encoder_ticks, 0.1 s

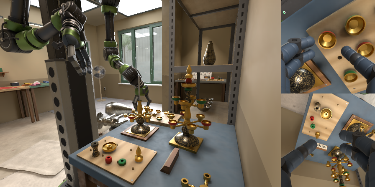R joints -16 -33 141 -36 -87 -105, 300 -229 327, 19 10 -98, -49 87 0, 35, tips 0 -26 145, 12 25 146, -12 25 146. L joints -28 -16 88 -42 -71 -83, 325 154 72, 0 0 -100, 58 81 1, 41, tips 0 29 145, 12 -29 146, -12 -28 147. Torso joints 829. Base. Camera 748 -556 333, -51 84 -19, 86 51 -3
1872,1668,3658,1635,1062,859,35,0,-26,145,12,25,146,-12,25,146,1726,1862,3044,1572,1240,1100,41,0,29,145,12,-29,146,-12,-28,147,829,0,0,2048

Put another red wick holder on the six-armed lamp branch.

1871,1668,3658,1635,1062,859,35,0,-26,145,12,25,146,-12,25,146,1727,1866,3030,1570,1247,1106,41,0,29,145,12,-29,146,-12,-28,147,829,0,0,2048
